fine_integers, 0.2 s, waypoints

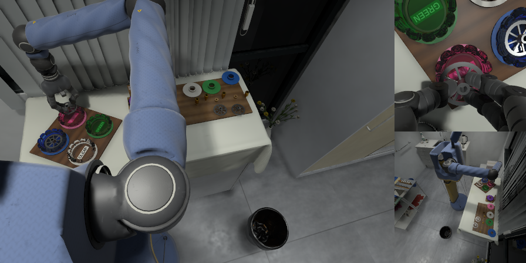R 683 175 1015, -4 5 -100, -48 87 7, 9, tips 0 -16 177, 15 16 179, -15 17 178. Base. Camera -48 -267 1908, 50 -14 -86, -15 -99 7
68272,17513,101464,7757,-30175,-954,949,0,-1552,17650,1517,1641,17859,-1517,1653,17847,0,0,0

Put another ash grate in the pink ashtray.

68371,17964,101533,7773,-30236,-1031,0,0,-843,17388,1517,881,17571,-1517,947,17573,0,8,5
